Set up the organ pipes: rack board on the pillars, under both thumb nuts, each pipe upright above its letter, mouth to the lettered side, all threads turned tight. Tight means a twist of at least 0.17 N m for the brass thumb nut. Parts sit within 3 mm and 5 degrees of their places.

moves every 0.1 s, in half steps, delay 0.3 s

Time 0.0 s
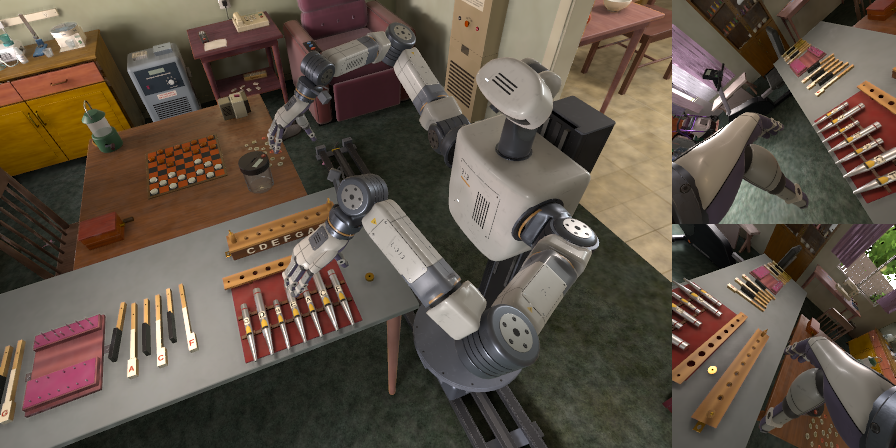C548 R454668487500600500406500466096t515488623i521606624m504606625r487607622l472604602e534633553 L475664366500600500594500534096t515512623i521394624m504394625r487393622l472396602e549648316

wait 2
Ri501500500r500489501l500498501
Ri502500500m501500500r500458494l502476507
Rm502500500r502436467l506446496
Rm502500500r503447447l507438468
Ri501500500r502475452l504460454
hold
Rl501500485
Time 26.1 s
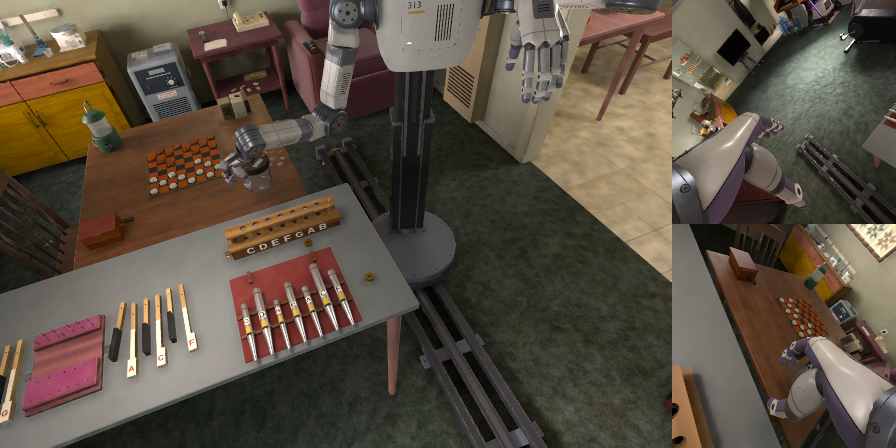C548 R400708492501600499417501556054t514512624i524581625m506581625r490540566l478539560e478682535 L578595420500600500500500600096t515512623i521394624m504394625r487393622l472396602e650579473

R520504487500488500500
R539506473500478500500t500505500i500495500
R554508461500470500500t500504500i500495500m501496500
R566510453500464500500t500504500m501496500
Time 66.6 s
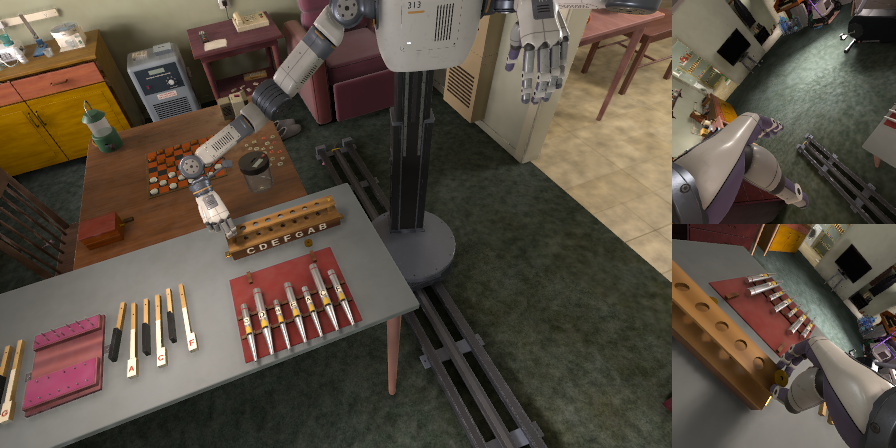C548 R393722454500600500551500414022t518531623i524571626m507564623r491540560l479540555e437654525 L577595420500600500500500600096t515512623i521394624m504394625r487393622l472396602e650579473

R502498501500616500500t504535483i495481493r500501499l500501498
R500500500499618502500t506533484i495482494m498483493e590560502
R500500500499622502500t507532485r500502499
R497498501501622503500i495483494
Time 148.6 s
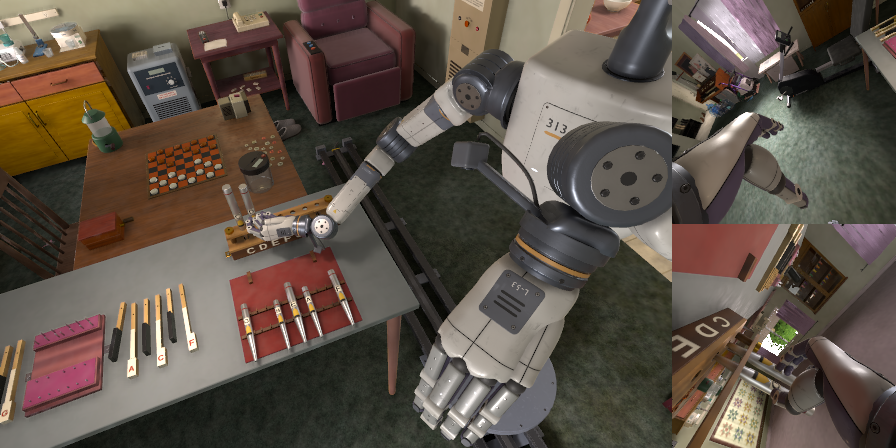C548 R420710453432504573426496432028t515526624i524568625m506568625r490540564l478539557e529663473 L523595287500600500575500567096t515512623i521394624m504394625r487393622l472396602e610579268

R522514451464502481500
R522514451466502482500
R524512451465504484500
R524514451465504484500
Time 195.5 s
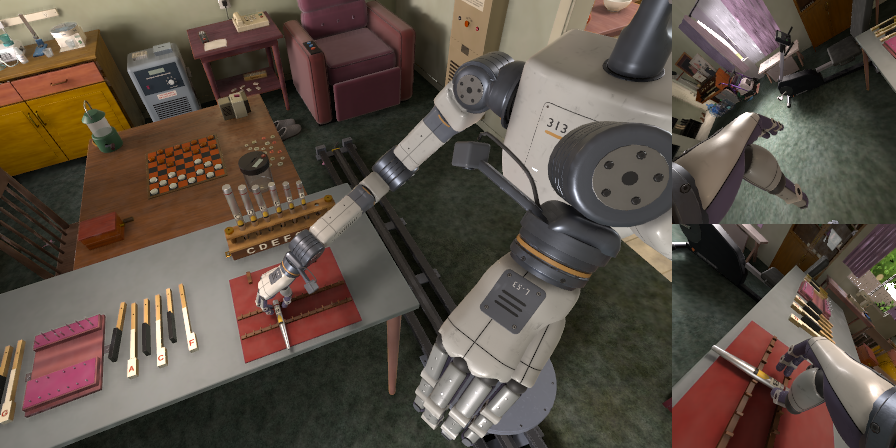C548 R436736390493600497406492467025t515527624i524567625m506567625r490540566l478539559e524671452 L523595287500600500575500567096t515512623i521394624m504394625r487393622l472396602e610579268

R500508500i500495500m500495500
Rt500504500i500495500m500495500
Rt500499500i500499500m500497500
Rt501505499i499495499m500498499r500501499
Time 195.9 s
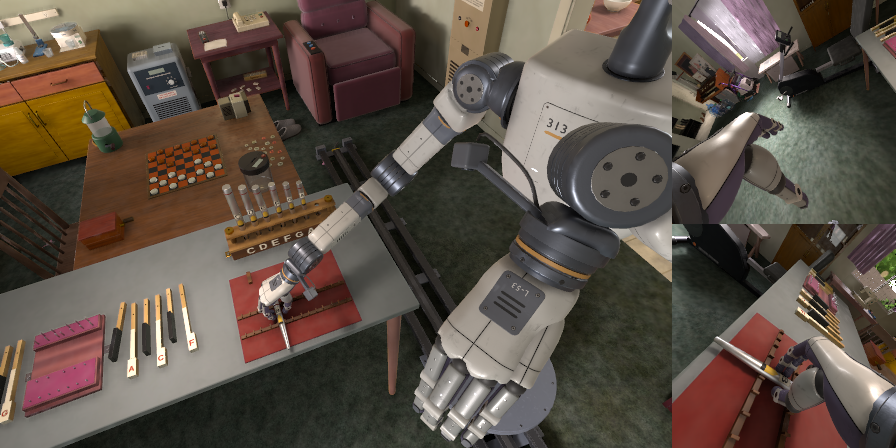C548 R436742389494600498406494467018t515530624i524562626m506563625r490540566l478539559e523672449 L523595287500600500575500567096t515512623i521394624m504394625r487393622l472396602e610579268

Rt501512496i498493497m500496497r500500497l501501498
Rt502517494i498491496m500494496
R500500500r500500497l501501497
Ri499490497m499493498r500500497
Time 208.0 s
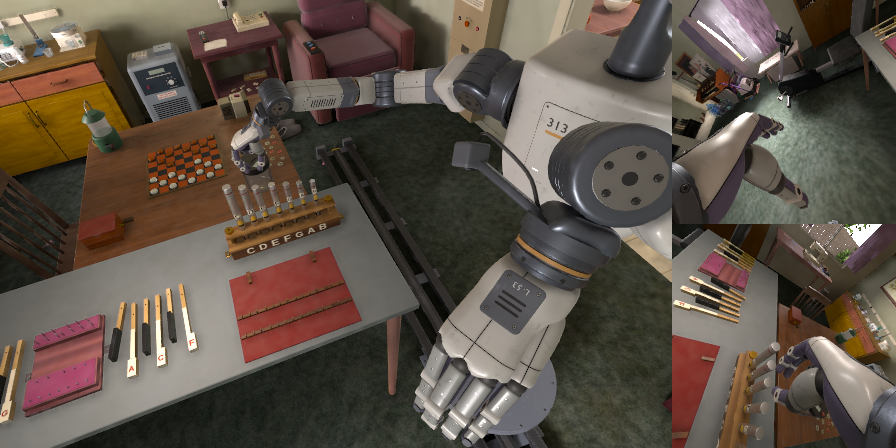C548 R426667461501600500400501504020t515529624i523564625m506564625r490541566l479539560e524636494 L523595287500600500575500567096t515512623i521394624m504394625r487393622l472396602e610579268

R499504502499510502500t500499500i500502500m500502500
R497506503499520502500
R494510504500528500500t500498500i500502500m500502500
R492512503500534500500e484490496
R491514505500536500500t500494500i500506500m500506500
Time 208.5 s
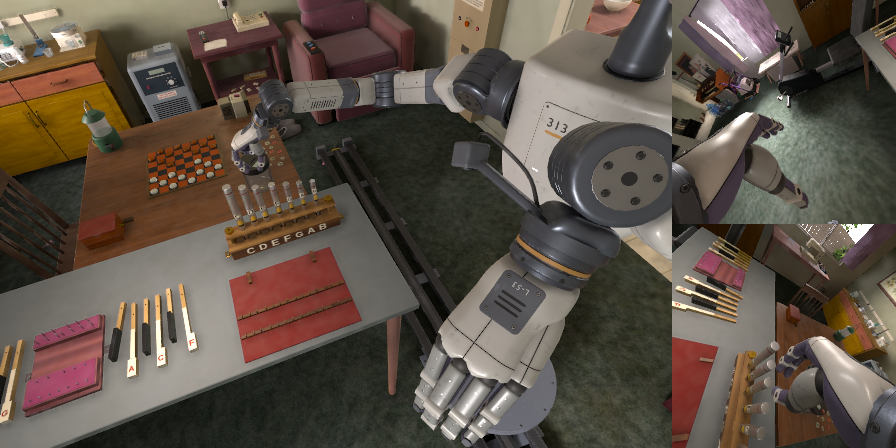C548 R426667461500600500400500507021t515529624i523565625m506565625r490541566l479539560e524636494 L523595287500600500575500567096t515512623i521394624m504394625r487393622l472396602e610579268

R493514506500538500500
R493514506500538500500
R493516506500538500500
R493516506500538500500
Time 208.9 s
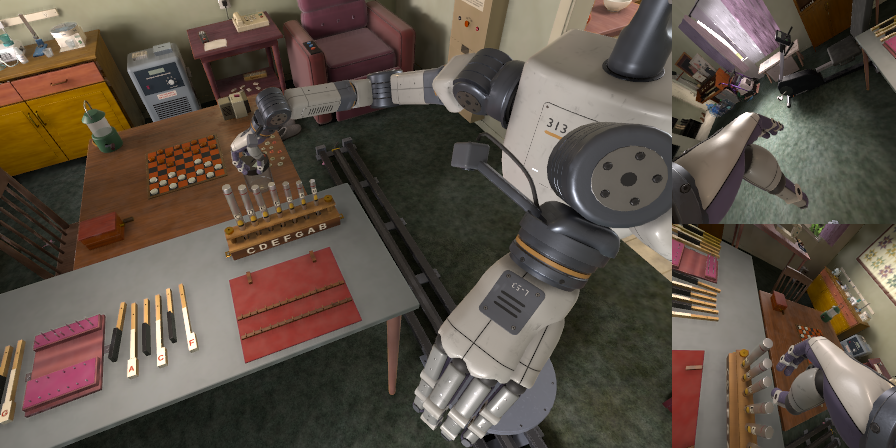C548 R425670462500600500405500531029t515525624i523569625m506569625r490541566l479539560e522635493 L523595287500600500575500567096t515512623i521394624m504394625r487393622l472396602e610579268

R491514505500538500500
R491514505500538500500
R493514506500536500500e474492483
R494514504500532500500
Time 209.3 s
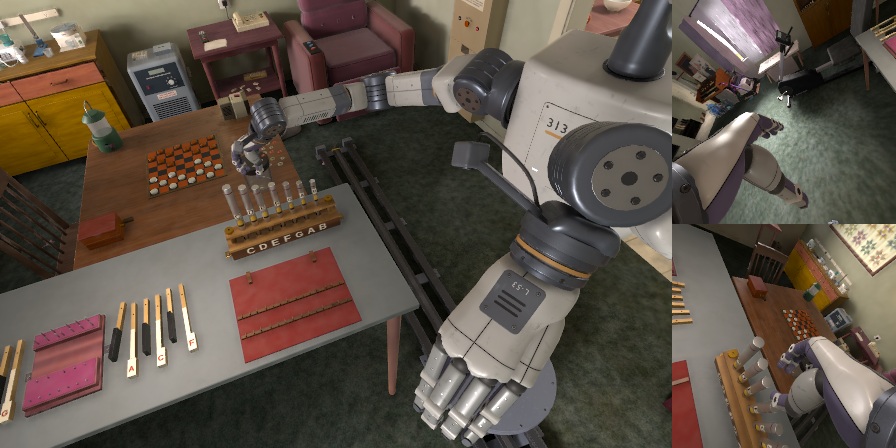C548 R424673463500600499417500555035t515522624i523572625m506572625r490541566l479539560e518635491 L523595287500600500575500567096t515512623i521394624m504394625r487393622l472396602e610579268

R496508505500524500500
R497504501500516500500
hold
R500502500
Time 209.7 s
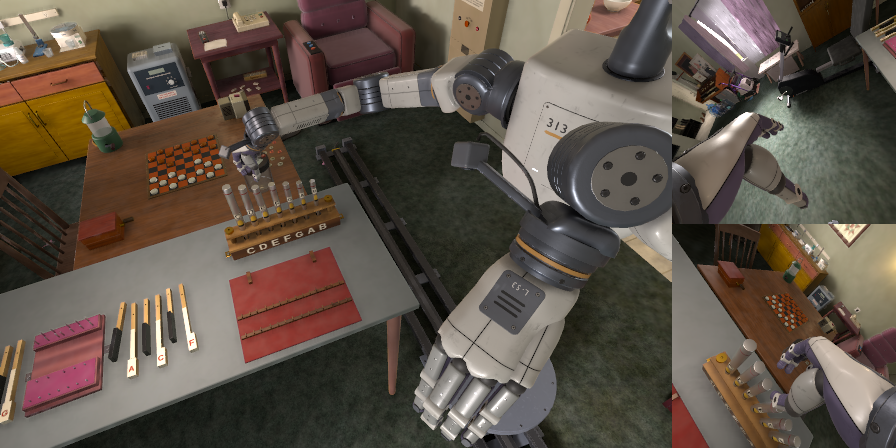C548 R422675464499600499432500573035t515522624i523572625m506572625r490541566l479539560e513634487 L523595287500600500575500567096t515512623i521394624m504394625r487393622l472396602e610579268

hold
hold
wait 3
R501512498
R501524498
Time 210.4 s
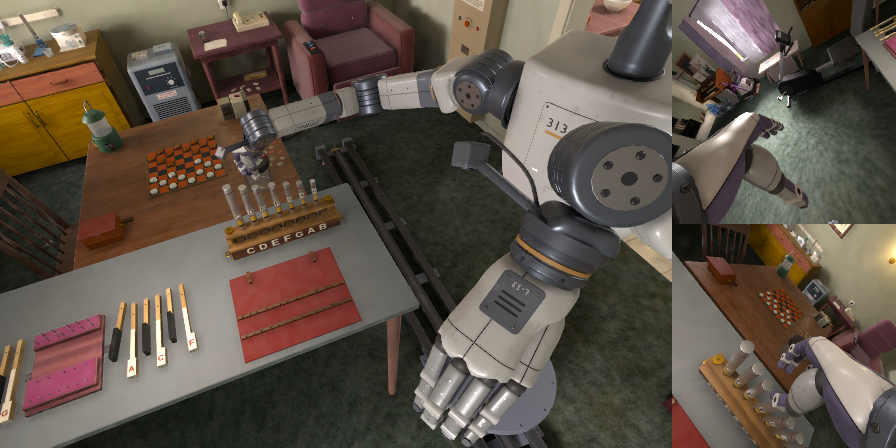C548 R422676464500600499436500577035t515522624i523572625m506572625r490541566l479539560e511634486 L523595287500600500575500567096t515512623i521394624m504394625r487393622l472396602e610579268

R500538500
R500542500
R500548500501500498500
R501546498
R501542498
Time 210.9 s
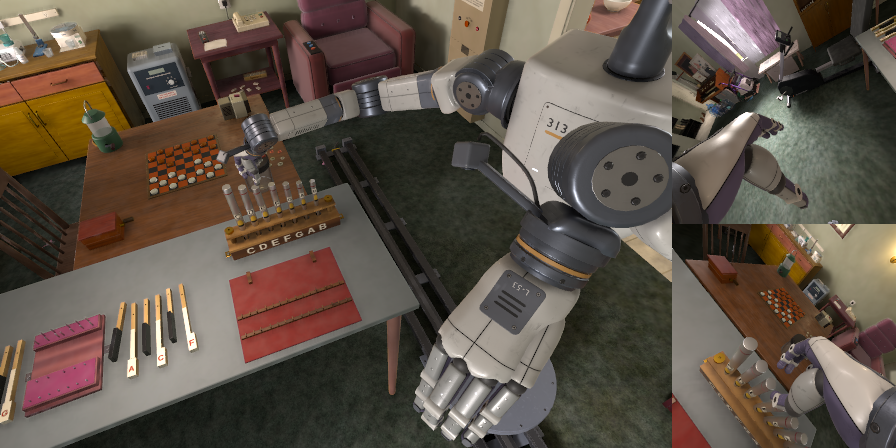C548 R422680464499600499435500576035t515522624i523572625m506572625r490541566l479539560e512636485 L523595287500600500575500567096t515512623i521394624m504394625r487393622l472396602e610579268

R501532498t500505500i500495500m500496500
hold
Ri500495500m500496500
Rt500503500i500495500m500496500
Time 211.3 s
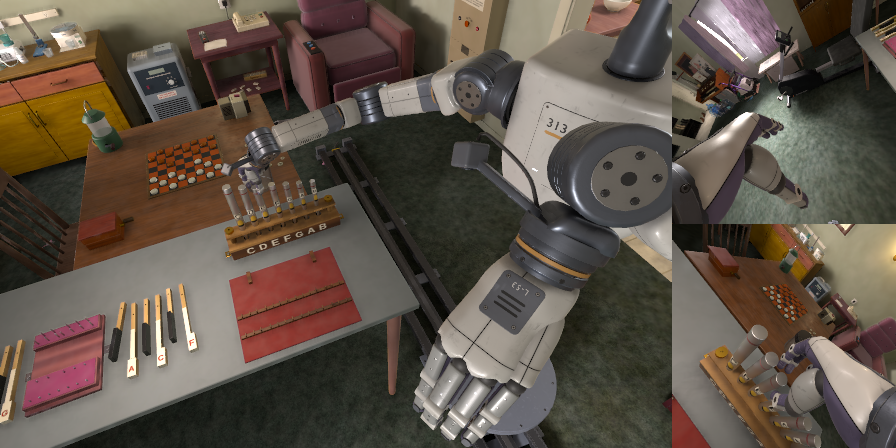C548 R422689464500600500435501576035t515522624i523572625m506572625r490541566l479539560e513640483 L523595287500600500575500567096t515512623i521394624m504394625r487393622l472396602e610579268

Rt500503500m500496500
Rt500503500m500496500
Ri500498500m500499500
Rt501507498i500495499m500497499r500500498l500500498
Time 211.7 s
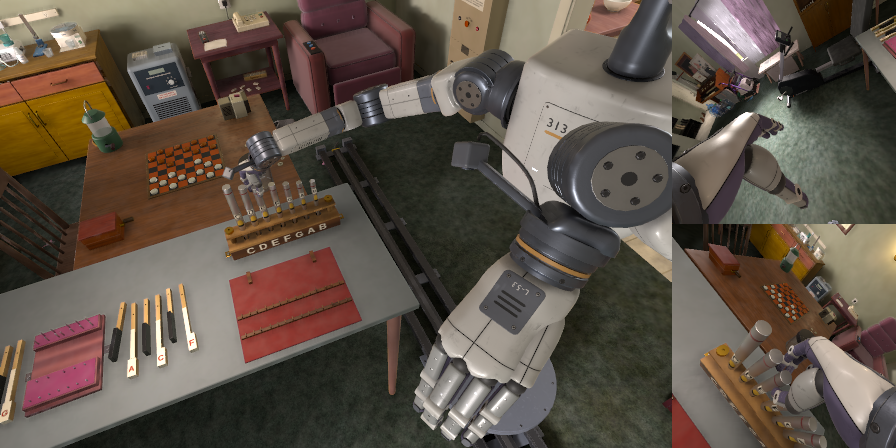C548 R422691464500600500435500576025t515527624i523566626m506567625r490541566l479539560e513641483 L523595287500600500575500567096t515512623i521394624m504394625r487393622l472396602e610579268

Rt500502500i500498500m500499500r499500500l500499500
R502500501t501507498i499496499m500496499r500500498l500500498
R506498502t501512497i499493498m500494498r500500497l500500497
R508498501t501512497i499494498m500495498l501500497
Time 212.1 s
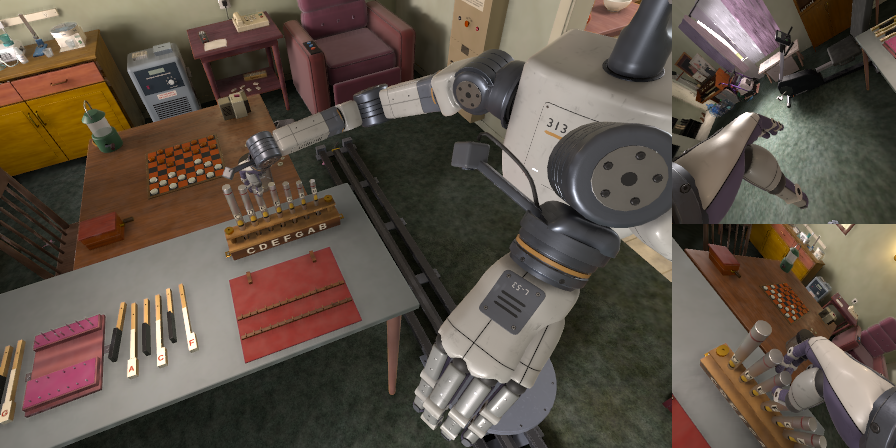C548 R422691464500600500435500576018t515530624i524563626m506564625r490541566l479539559e513641483 L523595287500600500575500567096t515512623i521394624m504394625r487393622l472396602e610579268

R506498500t501508498m500496499r500500497l501501497
R504500500t500505499i499496499m500497499r500500497l501501498
Rt500504499i500497499m500498499l500500498
Rt500502500i500498500m500499500r500501498l500500498
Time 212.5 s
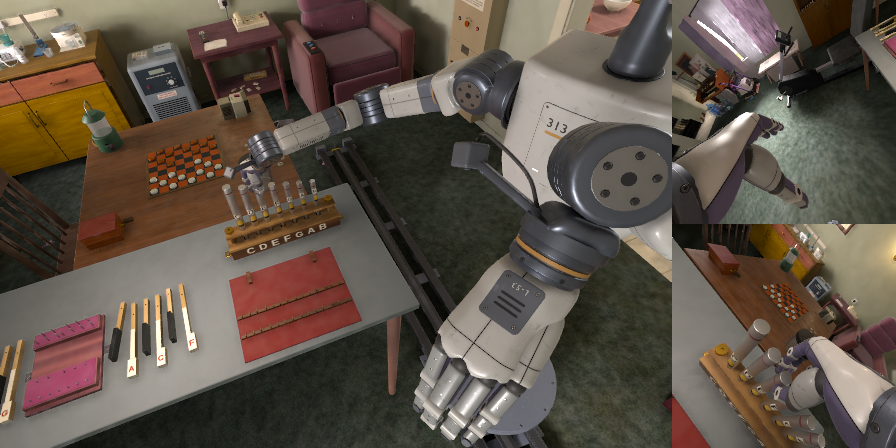C548 R423691464500600500435500576015t515532624i524561625m506563625r490540562l479539556e514641484 L523595287500600500575500567096t515512623i521394624m504394625r487393622l472396602e610579268

Rl500501499
Rr500501500l500501500
Rt501502499i500499499r500500501l500500501
Rt501501499m500500499r500500502l500499502
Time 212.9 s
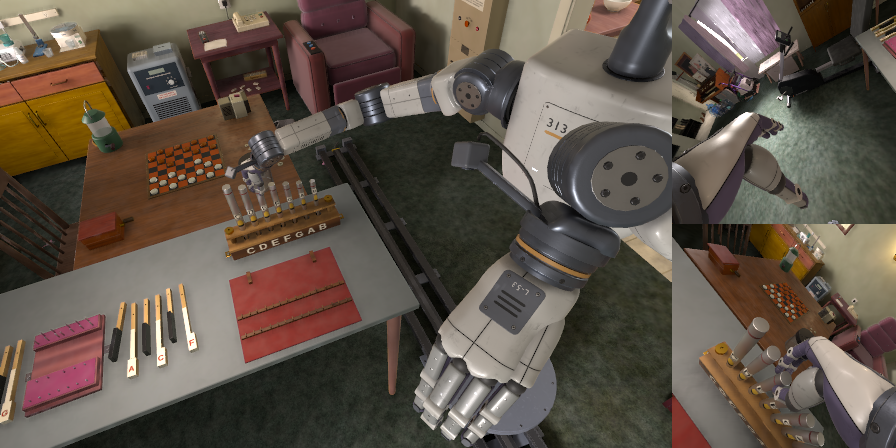C548 R424691464500600500435500576016t515531624i524561625m506563625r490540560l479540554e514641484 L523595287500600500575500567096t515512623i521394624m504394625r487393622l472396602e610579268

Rr500500502l500499502
Rt500501500r500500503l500500502
Rt500505499i499498500m500498500r499500501
Rt501510498i499496499m500496499r499500499l501501499
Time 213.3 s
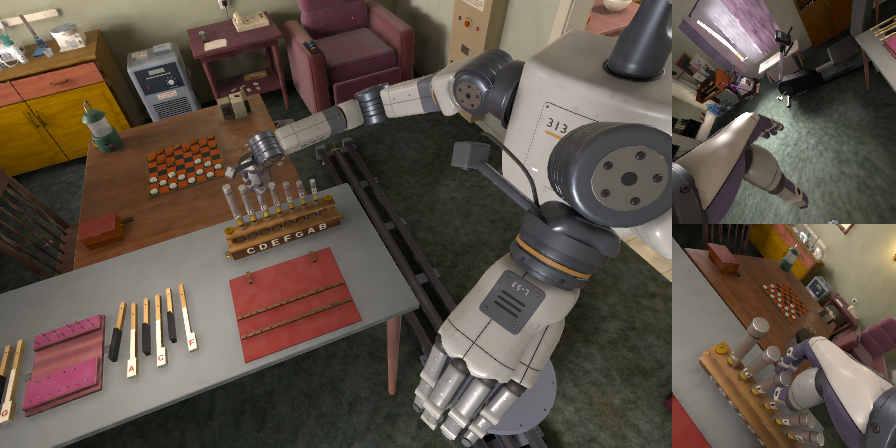C548 R424691464500600500435500576017t515530624i524561625m506563625r490541560l479540554e514641484 L523595287500600500575500567096t515512623i521394624m504394625r487393622l472396602e610579268

R502498501t501511497i499495499m500495499r500500497l501501498
Rt501508498m500496499e500492506
R501498503t500505499i499496499m500497499r500501497l500500498
R499498504t500503499i499498499m500498499l500500498
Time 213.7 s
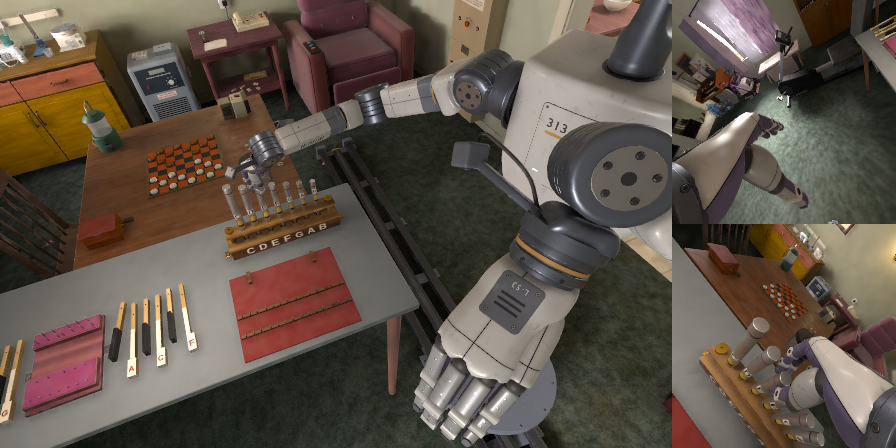C548 R424691464500600500435500576016t515531624i524562625m506563625r490541562l478540556e514641484 L523595287500600500575500567096t515512623i521394624m504394625r487393622l472396602e610579268

R497498503t500502499l500500499
R496498500r500500501l500500501
R494500498i500499500m500499500
R498500495t500504499r500500502
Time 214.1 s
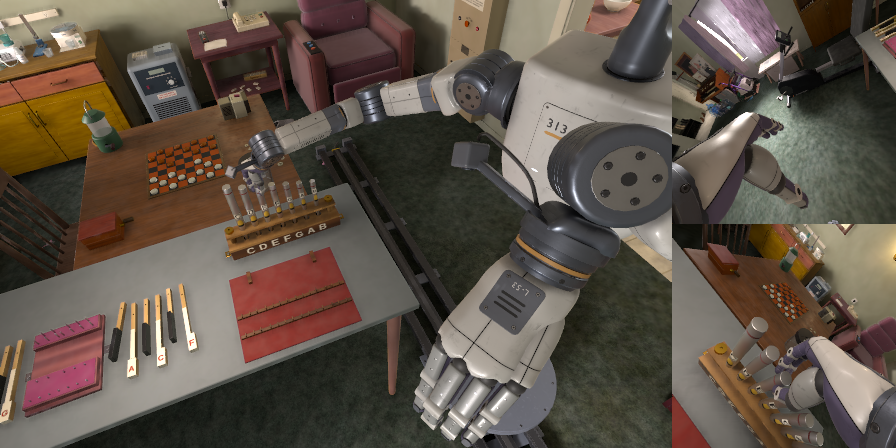C548 R424691464500600500435500576016t515531624i524561625m507562625r490542559l479541553e514640485 L523595287500600500575500567096t515512623i521394624m504394625r487393622l472396602e610579268

R500500494t501506499i500498500m500498500
R504500495i500497499m500497499r500500499l501500499
R504500500t500505499
R505500504t500503499i499498499m500498499r500500499
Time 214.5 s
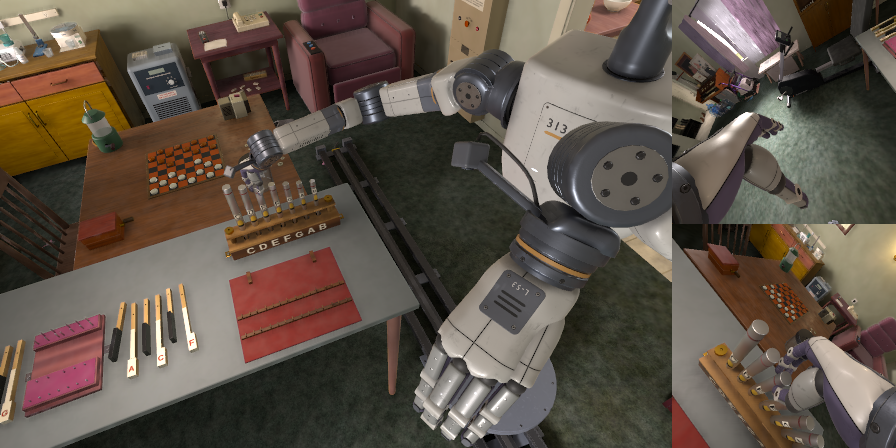C548 R423691464500600500435500576017t515530624i524562625m507563625r490542559l478541554e513640484 L523595287500600500575500567096t515512623i521394624m504394625r487393622l472396602e610579268

Rr500500501l500500501
R499500502t500503500
hold
Ri500499500
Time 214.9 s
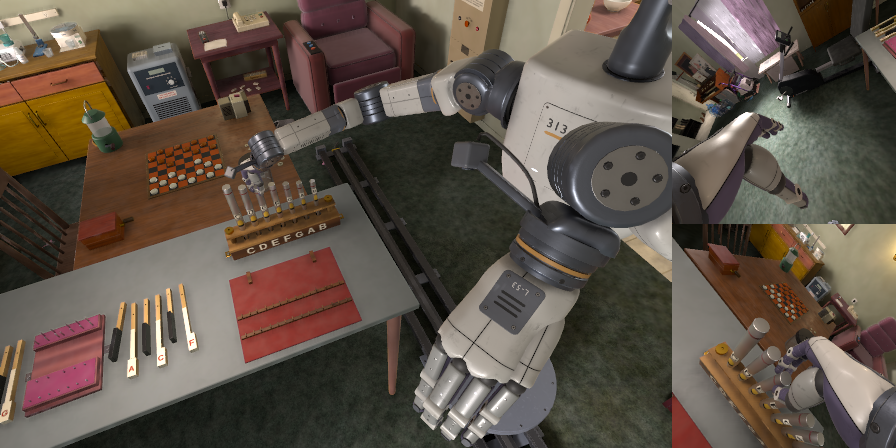C548 R424691464500600500435500576016t515531624i524561625m507562625r490542559l479541553e514640484 L523595287500600500575500567096t515512623i521394624m504394625r487393622l472396602e610579268

R498502499t500502499m500499500
Rt500500499i500499500m500499500
R500502500t500498500i500502500m500502500
Rt500496500i500504500m500504500
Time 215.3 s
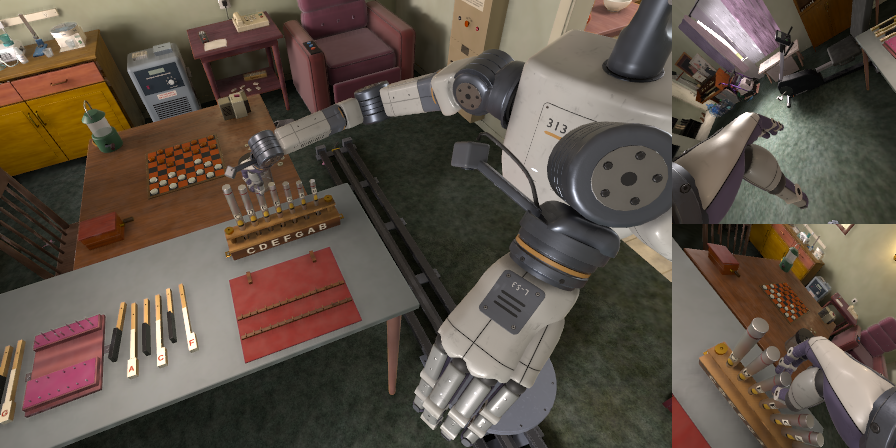C548 R424691464500600500435500576017t515530624i523561625m507562625r490542560l478541554e514640485 L523595287500600500575500567096t515512623i521394624m504394625r487393622l472396602e610579268

Rt500494500i500508500m500507500r500499501l500499501
Rt500495500m500506500r500499503l500499503
Rr500499504l501498503
Rr500500504l501499503
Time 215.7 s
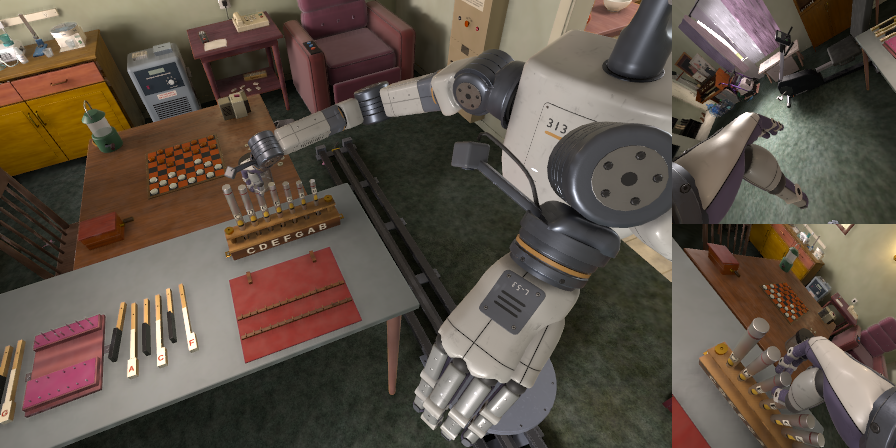C548 R423691464500600500435500576020t515528624i524563625m507564625r490542560l478541554e514640484 L523595287500600500575500567096t515512623i521394624m504394625r487393622l472396602e610579268

Rr500500502
Rr500500502l500500502
hold
hold
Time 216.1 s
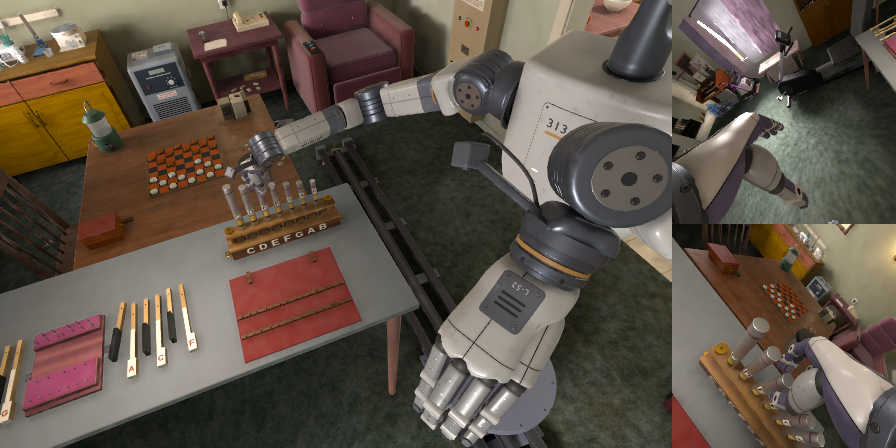C548 R423691464500600500435500576031t515524624i524570625m507570625r490540564l479539558e514640484 L523595287500600500575500567096t515512623i521394624m504394625r487393622l472396602e610579268

R500490500
R500478500
R500458500
R500442500
R500430500
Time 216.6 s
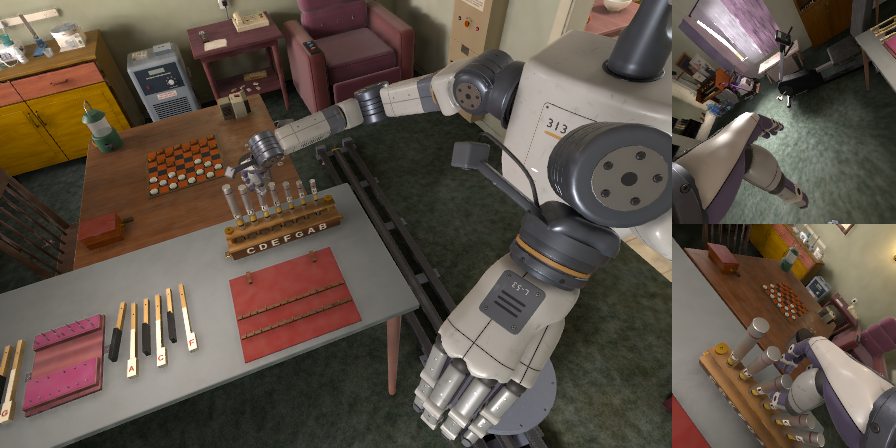C548 R423691464500600500435500576032t515523624i524570625m507570625r490540566l479539560e514640484 L523595287500600500575500567096t515512623i521394624m504394625r487393622l472396602e610579268

R500432500
R500448500
R500468500
R500484500
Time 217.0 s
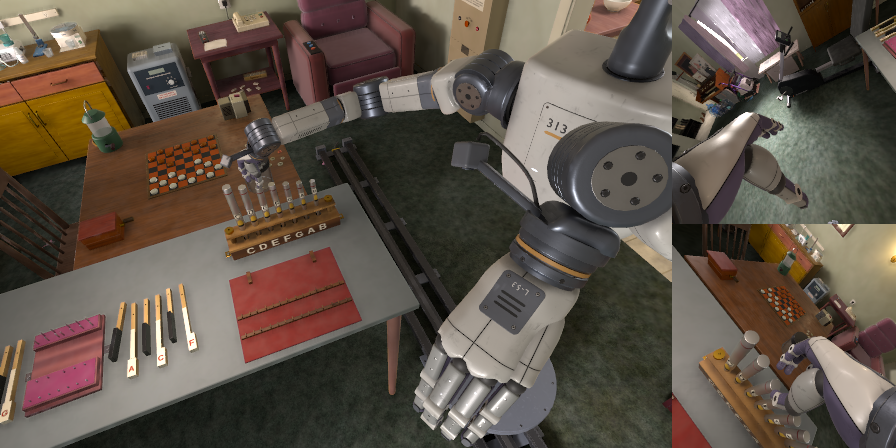C548 R423680464500600500436500576032t515523624i524570625m507570625r490540566l479539560e513636486 L523595287500600500575500567096t515512623i521394624m504394625r487393622l472396602e610579268

hold
hold
hold
hold
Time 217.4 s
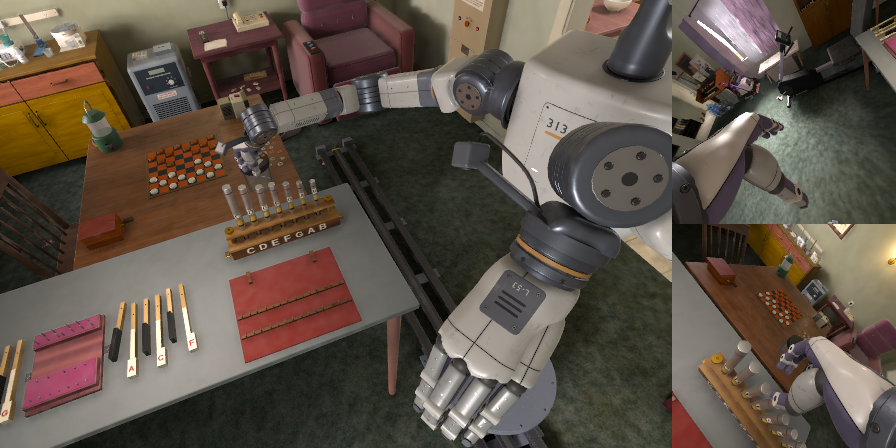C548 R423672464500600500435500576032t515523624i524570625m507570625r490540566l479539560e512633487 L523595287500600500575500567096t515512623i521394624m504394625r487393622l472396602e610579268

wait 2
R508496497
R519490495
R537480489e516498515
R552472482
R562466480
R562470480
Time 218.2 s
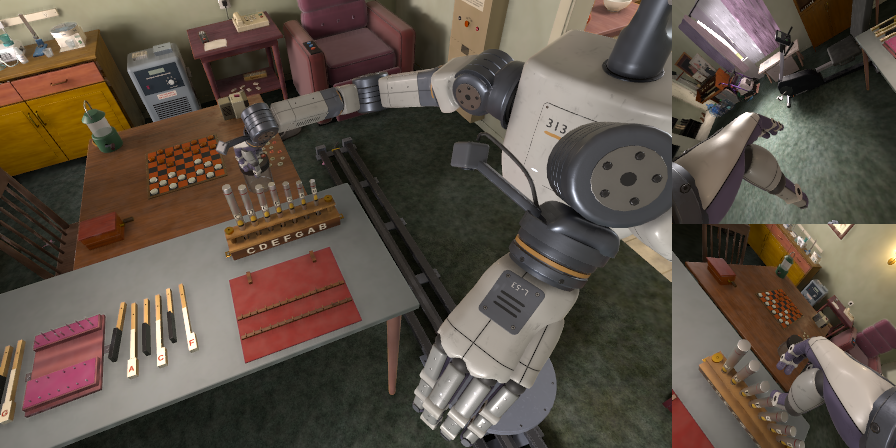C548 R425671463500600500435500576032t515523624i524570625m507570625r490540566l479539560e512634487 L523595287500600500575500567096t515512623i521394624m504394625r487393622l472396602e610579268

R545476484
R528486490
R512492496
hold
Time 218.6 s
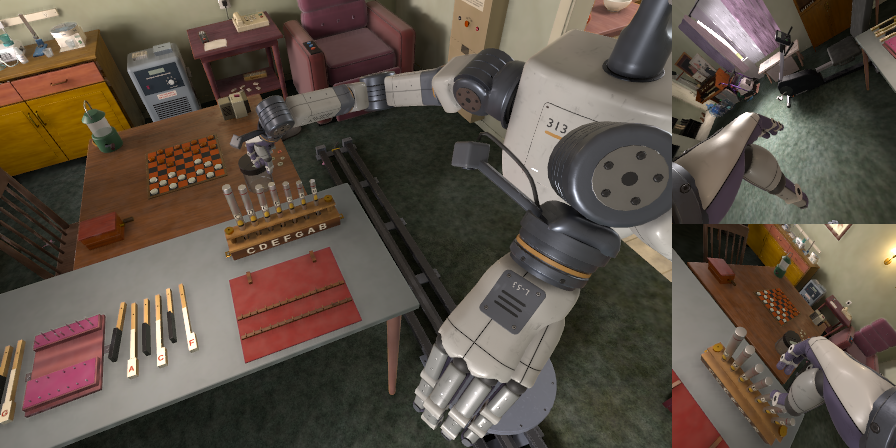C548 R436665460500600500435500576032t515523624i524570625m507570625r490540566l479539560e517635490 L523595287500600500575500567096t515512623i521394624m504394625r487393622l472396602e610579268

hold
hold
R490504503500504500500
R475508507500508500500t500499500i500502500m500501500
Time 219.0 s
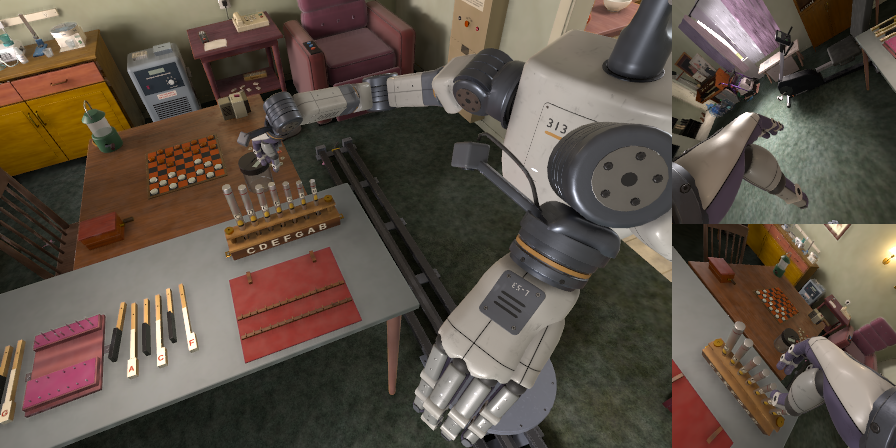C548 R440663458500600500435500576032t515523624i524570625m507570625r490540566l479539560e519636491 L523595287500600500575500567096t515512623i521394624m504394625r487393622l472396602e610579268

R453516516502514501500
R435524523502520501500t500498500m500502500
R434540525500522500500e460478477
R444550521500518500500
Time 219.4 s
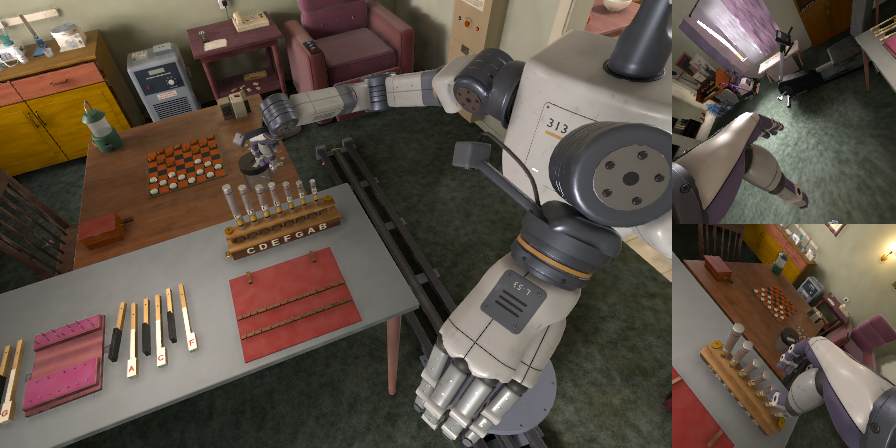C548 R438664459500600500437500578032t515523624i524570625m507570625r490540566l479539560e517635490 L523595287500600500575500567096t515512623i521394624m504394625r487393622l472396602e610579268

R470548511500510500500
R488534504
R500518500
hold
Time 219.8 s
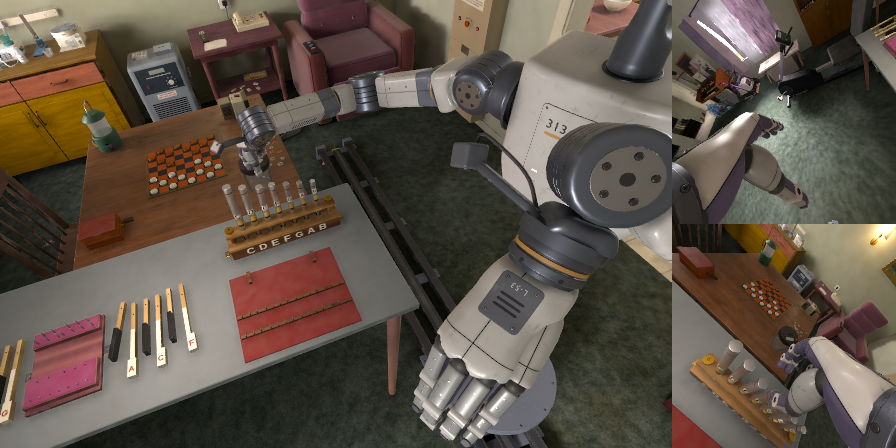C548 R425673464501600500449500586035t515522624i524572625m507572625r490540566l479539560e510632486 L523595287500600500575500567096t515512623i521394624m504394625r487393622l472396602e610579268

hold
R500502500
hold
hold
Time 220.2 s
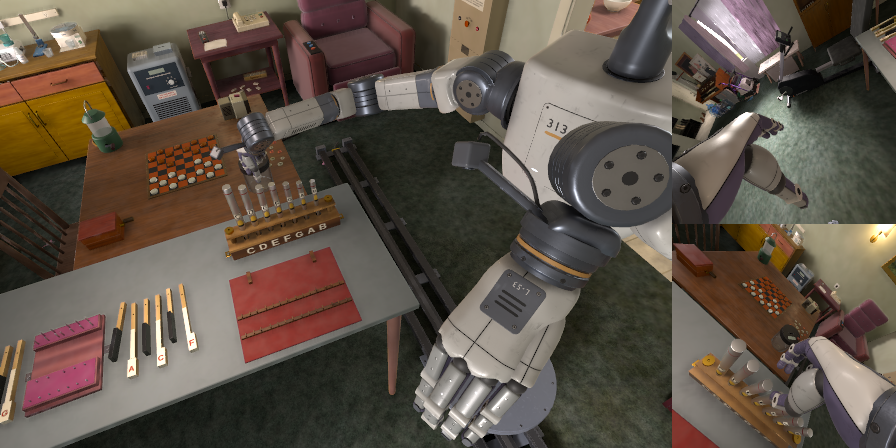C548 R425676464501600500450500586035t515522624i524572625m507572625r490540566l479539560e509634484 L523595287500600500575500567096t515512623i521394624m504394625r487393622l472396602e610579268

hold
R500510500
R500522500
R500536500
R500542500
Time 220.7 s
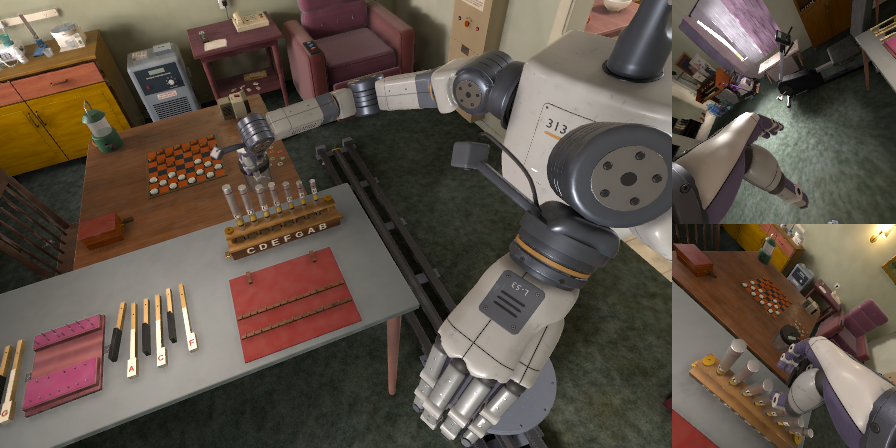C548 R424676464500600500450500586035t515522624i524572625m507572625r490540566l479539560e509634484 L523595287500600500575500567096t515512623i521394624m504394625r487393622l472396602e610579268

R501548498501500503500
R501546498
R500540500
R500530500t500505500i500495500m500495500
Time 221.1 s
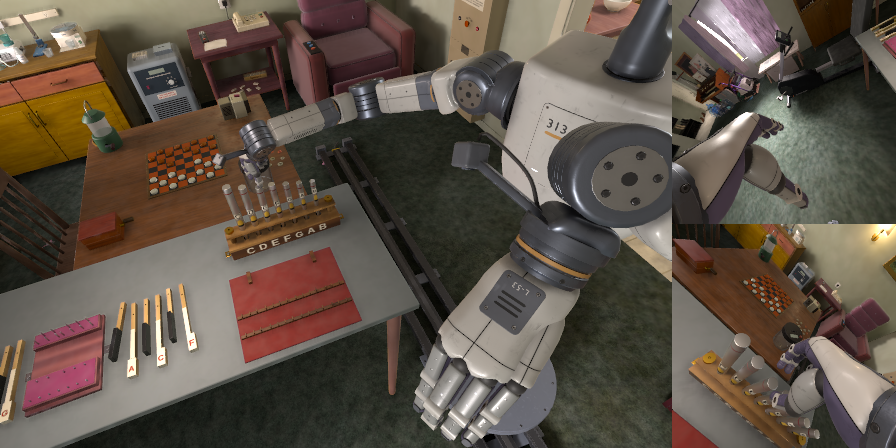C548 R424682464501600500450500586035t515522624i524572625m507572625r490540566l479539560e510636483 L523595287500600500575500567096t515512623i521394624m504394625r487393622l472396602e610579268

R501516498
R500504500t500505500i500495500
Rt500504500i500495500m500495500
Rt500504500
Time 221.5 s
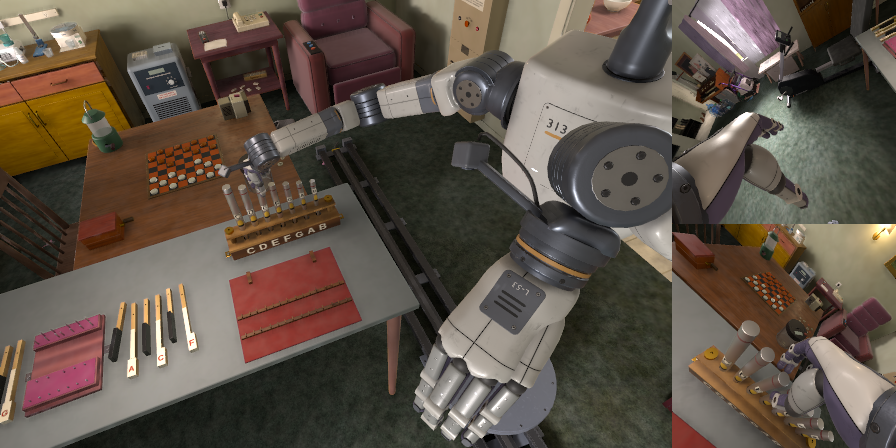C548 R425690464500600501450499586034t515522624i524571625m507571625r490540566l479539560e511640482 L523595287500600500575500567096t515512623i521394624m504394625r487393622l472396602e610579268

hold
Rt500504499i500498499m500498499
Rt500501500i500499500m500499500
Rt501505499i500497499m500497499l500500499
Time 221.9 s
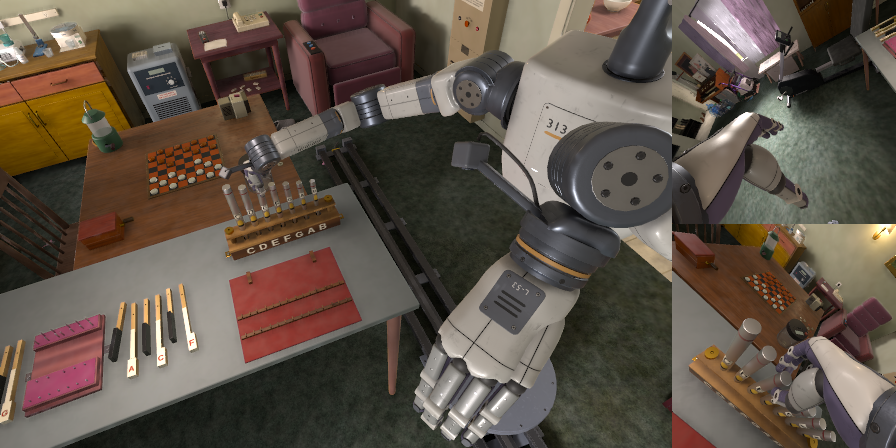C548 R425691464499600501450499586021t515528624i524564625m507565625r490540566l479539560e511640482 L523595287500600500575500567096t515512623i521394624m504394625r487393622l472396602e610579268

R498498499t501511497i499494498m499495498r500500497l501500497
R496498500t502516495i499492497m499493497
Rt501513496i499493498
R496500500m500494498r500500497l501500497
R496500500i499493498
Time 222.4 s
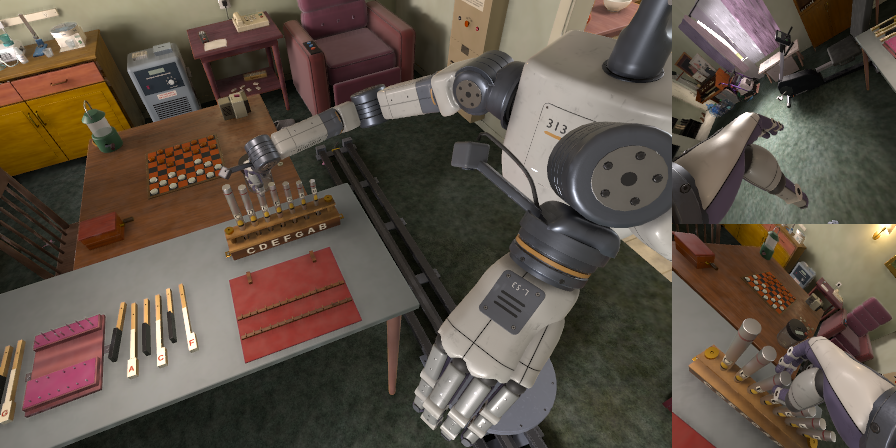C548 R424691464499600501450499586016t515531624i524562625m507563625r490540565l479539559e511640482 L523595287500600500575500567096t515512623i521394624m504394625r487393622l472396602e610579268

Rr500500497
Rm500495498r500500497l500500498
Rt501510497i499494498l500500498
Rt501509498i499495499m500496499r500501497l500501498
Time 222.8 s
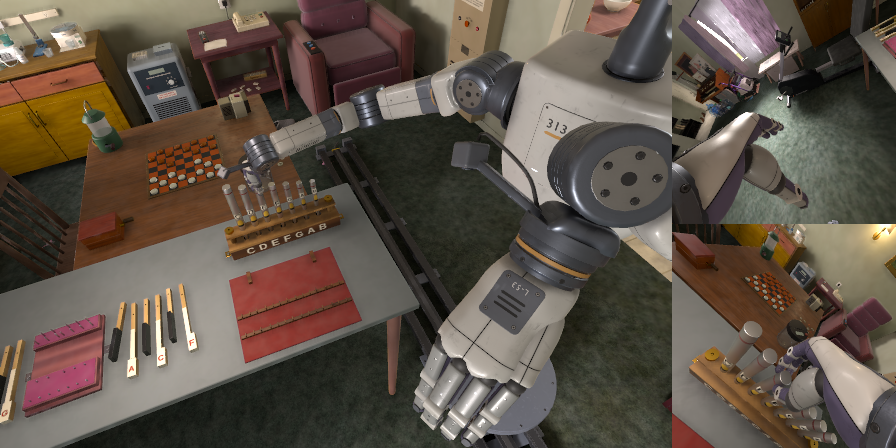C548 R423691464499600501450499586015t515532624i524562625m506562624r490540561l480539555e511640481 L523595287500600500575500567096t515512623i521394624m504394625r487393622l472396602e610579268

Rt501508498
Rm500497499r499501498l500501499
Rt500506498i499496499r499501499l500501499
Rt500504499i499498499m500498499
Rt500502500m500499500r500501501l500501501
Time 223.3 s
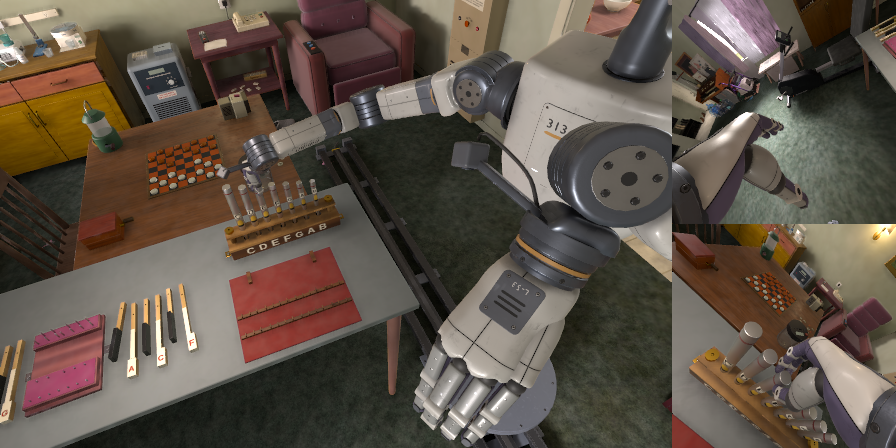C548 R423691464499600501450499586015t515532624i524562625m506562625r491541558l479540552e511640481 L523595287500600500575500567096t515512623i521394624m504394625r487393622l472396602e610579268

Rt500502500i500499500r500500502l500500502
R500498500500502500500i500498500
R501498498500504500500r500500502l500499502
R501498498500506500500t500502499i499499499m500500499r500500502
R501500498500510500500t500501500r500500502l501500502
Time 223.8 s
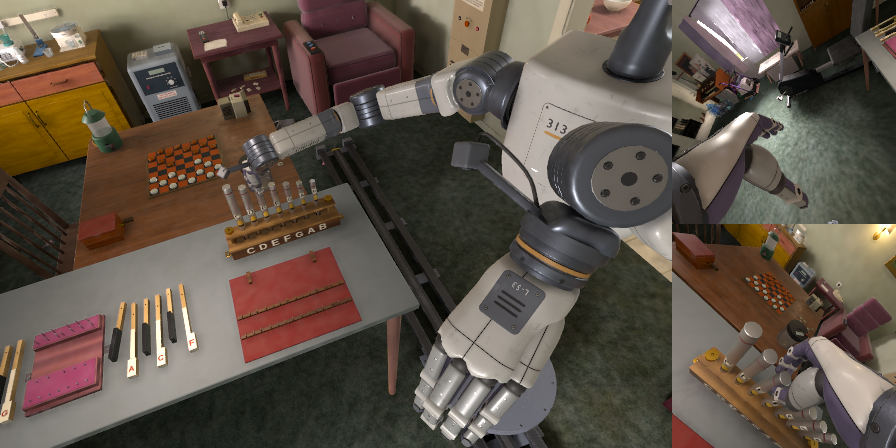C548 R423691464499600501450499586017t515530624i524562625m506562625r490542557l479541552e511640481 L523595287500600500575500567096t515512623i521394624m504394625r487393622l472396602e610579268

R500500500500510500500r500499502l501500502
R497500501500508500500t501502499m500499500r500499502
R496498500t501507498i500497500m500497500r500500501
R499498497500502500500t501509497i500496499m500496499r500501498l500501498
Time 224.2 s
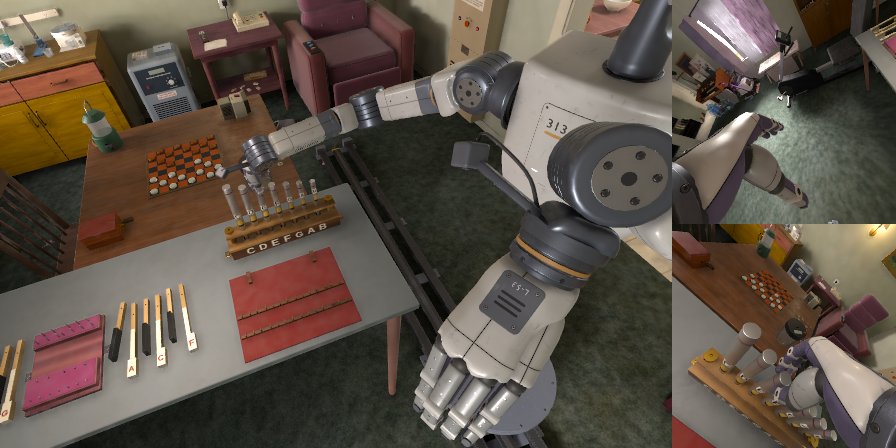C548 R424690464499600501452499588017t515530624i524562625m506563625r490541560l478540554e510641480 L523595287500600500575500567096t515512623i521394624m504394625r487393622l472396602e610579268

R503500497t501511497i499494499m500495498r500500497l500500498
R505500498t501510497r500500497l500500498
R506500500t500509498i499495499r500501497l500501498
R505498504t500507498m500497499r500501497l500501498
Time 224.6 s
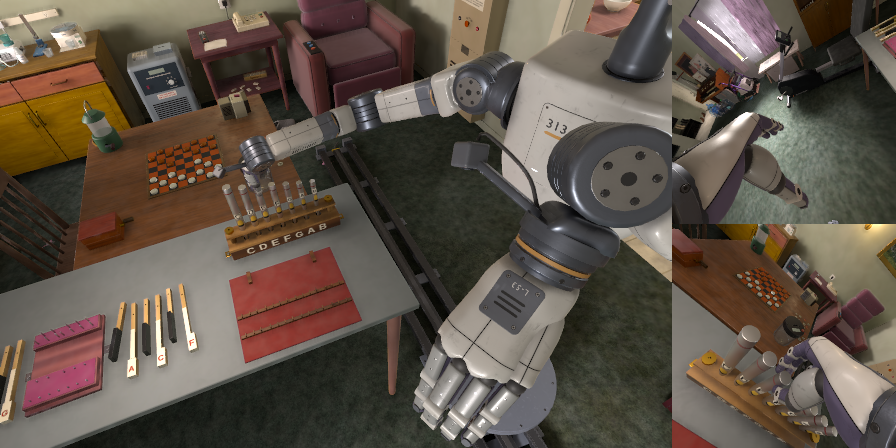C548 R423690464499600500456499590017t515531624i523562625m506563625r490541562l479540556e509641479 L523595287500600500575500567096t515512623i521394624m504394625r487393622l472396602e610579268

R500498506t500506499i500496499l500501498
R496498505t501505499i500497499m500498499r499501499
R496500500t500503499i500498499
R496500499t500502500i500499500m500499500r500500502l501499502
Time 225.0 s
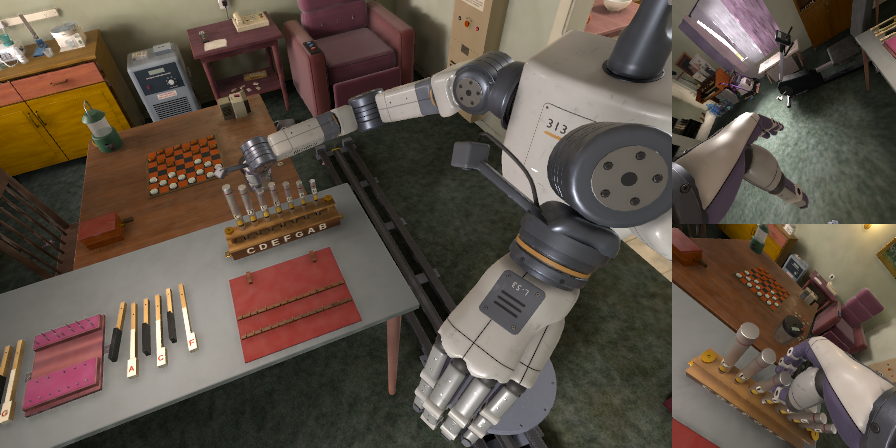C548 R424691464500600501457499590016t515531624i523562625m507562625r490542558l478541553e510641479 L523595287500600500575500567096t515512623i521394624m504394625r487393622l472396602e610579268

R497500497r500499503l501499503
R501500498r500499504
Rl500499502
R503502499t501502499m500499499l500499502e500494504
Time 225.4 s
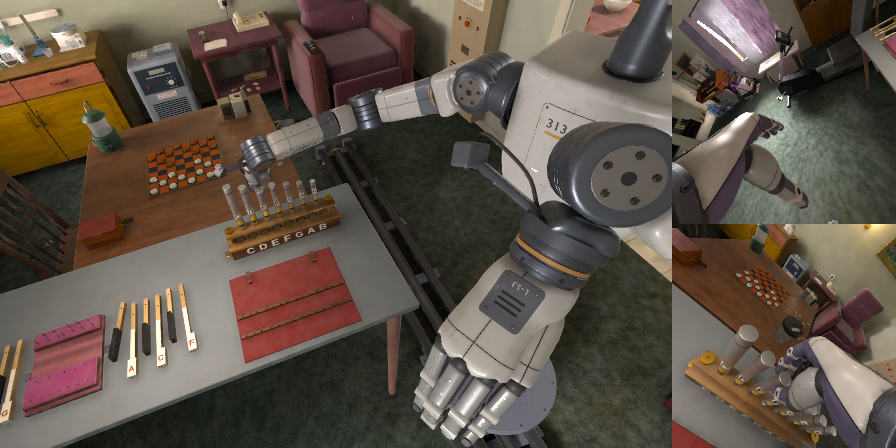C548 R423690464500600500457499590017t515530624i524562625m507562625r490542557l478541552e509641479 L523595287500600500575500567096t515512623i521394624m504394625r487393622l472396602e610579268

Rt501501500r500499502
R500500500i499499500l501500502
Rm499500500r500499502
hold
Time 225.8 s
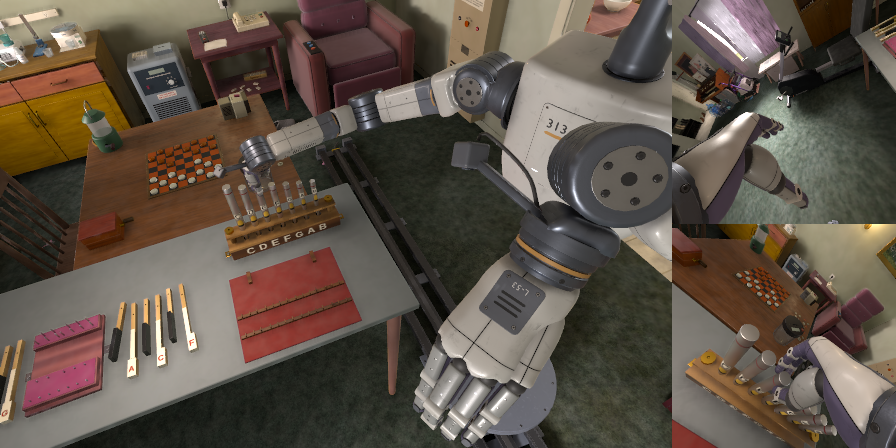C548 R424691464500600500457499590017t515530624i524562626m507563625r490541561l478540555e509641479 L523595287500600500575500567096t515512623i521394624m504394625r487393622l472396602e610579268

Rt500501499r500500501l500500501
Ri500499499r500500501
R499500502
Rm501500500r500500501
